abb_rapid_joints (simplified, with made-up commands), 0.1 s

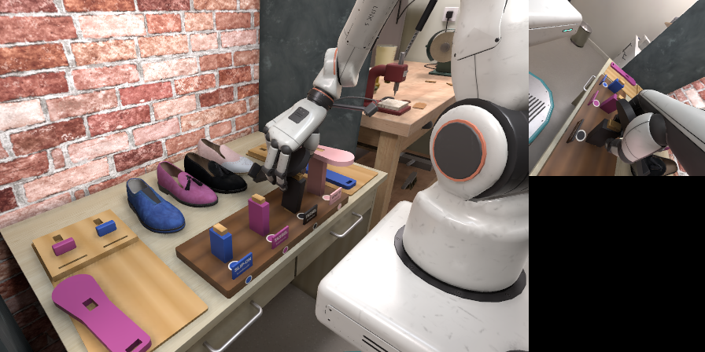R joints 32 15 128 29 65 -169, 449 -88 113, 17 -3 -98, 15 99 0, 17, tips 25 49 177, 31 89 179, 6 84 177, -14 61 79, -31 59 72. Torso joints 508. Base. Camera 28 453 495, 60 -64 -48, -73 -68 0
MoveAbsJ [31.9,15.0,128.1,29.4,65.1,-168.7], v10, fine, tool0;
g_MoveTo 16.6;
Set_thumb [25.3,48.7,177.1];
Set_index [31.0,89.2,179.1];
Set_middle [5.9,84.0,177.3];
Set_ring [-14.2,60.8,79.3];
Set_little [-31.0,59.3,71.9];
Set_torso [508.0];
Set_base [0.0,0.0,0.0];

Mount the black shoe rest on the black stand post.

MoveAbsJ [31.8,14.4,127.7,28.8,65.9,-168.2], v40, fine, tool0;
g_MoveTo 1.4;
Set_thumb [24.7,47.7,176.4];
Set_index [29.8,85.4,177.9];
Set_middle [5.8,84.1,177.4];
Set_ring [-14.7,60.4,79.8];
Set_little [-30.4,59.3,71.9];
Set_base [-0.1,0.0,0.0];
